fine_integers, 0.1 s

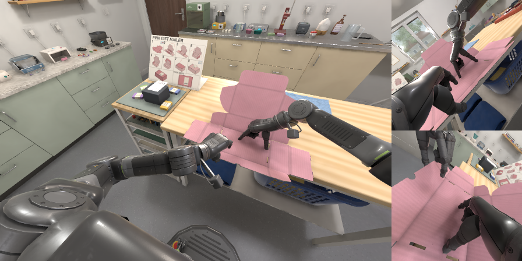R 536 -33 863, -8 2 -100, 6 100 1, 72, tips 15 -14 122, 14 102 125, 6 43 74, -10 40 66, -21 39 60. L 411 66 899, 40 -18 -90, -82 36 -44, 35, tips 15 -10 125, 15 -77 125, 6 -44 75, -10 -40 66, -22 -39 59. Base. Head 24 44. Camera 96 35 1354, 61 29 -74, 41 -91 -2
53552,-3275,86320,-910,-30572,-204,7166,1503,-1387,12244,1427,10239,12465,621,4319,7445,-1017,4026,6616,-2116,3910,6000,41109,6556,89945,-15534,23881,-5569,3505,1494,-1020,12465,1483,-7697,12533,625,-4353,7465,-996,-4032,6641,-2156,-3933,5931,0,0,0,4202,7686

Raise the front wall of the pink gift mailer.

53363,-3569,85414,-901,-30521,-82,5692,1414,-670,12448,1526,9179,12747,616,4306,7439,-1024,4048,6622,-2075,3909,5980,43612,6445,91778,-15597,24223,-5074,1815,1491,-2130,12365,1488,-7681,12507,620,-4326,7472,-1011,-3981,6625,-2105,-3951,5947,0,-26,-3,4200,7685
